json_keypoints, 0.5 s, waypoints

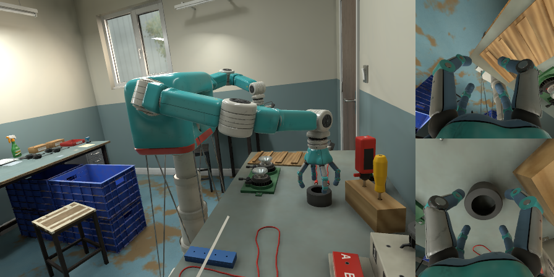R 548 -168 69, -1 -1 -100, 20 -98 1, 90, tips 0 -52 123, 52 0 123, 0 52 123, -52 0 123. L 307 396 154, -1 1 -100, 99 -17 -1, 63, tips 0 38 123, 38 0 123, 0 -38 123, -38 0 123. Base. Camera 473 -1022 453, -31 92 -23, 95 29 -13
{"right": {"points": [548.9, -166.1, 188.7, 537.2, -113.9, 68.0, 559.0, -221.6, 69.4], "thumb": [0.0, -51.8, 123.0], "index": [51.8, 0.0, 123.4], "middle": [0.0, 51.5, 122.9], "ring": [-51.7, 0.0, 123.3]}, "left": {"points": [307.9, 395.7, 274.4, 347.7, 389.3, 153.9, 265.6, 403.6, 154.9], "thumb": [0.0, 38.3, 123.1], "index": [38.4, 0.0, 123.1], "middle": [0.0, -38.5, 123.1], "ring": [-38.2, 0.0, 123.1]}, "base": [0.0, 0.0, 0.000]}

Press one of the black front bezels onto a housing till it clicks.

{"right": {"points": [547.5, -160.9, 152.3, 535.9, -108.7, 31.6, 557.8, -216.6, 33.0], "thumb": [0.0, -52.0, 123.0], "index": [52.2, 0.0, 123.4], "middle": [0.0, 51.4, 122.9], "ring": [-51.3, 0.0, 123.2]}, "left": {"points": [308.0, 395.8, 274.3, 348.1, 389.3, 153.8, 265.4, 403.7, 154.7], "thumb": [0.0, 38.5, 123.1], "index": [38.1, 0.0, 123.2], "middle": [0.0, -38.8, 123.2], "ring": [-38.5, 0.0, 123.1]}}
